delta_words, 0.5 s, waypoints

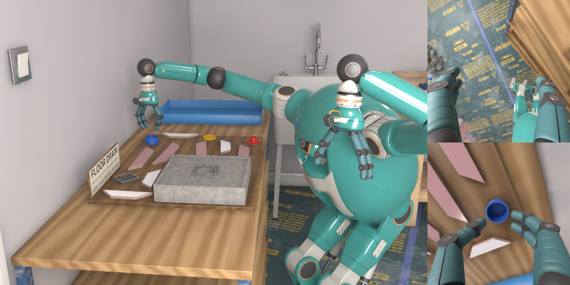R -265 542 1892, 1 100 0, -85 1 53, 42, tips 0 -30 145, 12 29 147, -12 29 147. L 303 432 1118, -8 99 -12, -61 5 79, 126, tips 0 75 145, 12 -74 147, -12 -74 147. Base. Camera 628, -1 31 95, 100 2 0

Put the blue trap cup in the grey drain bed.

R down 31 near 1 ccw 1 open 1t500499500i500500500m500500500 L right 0
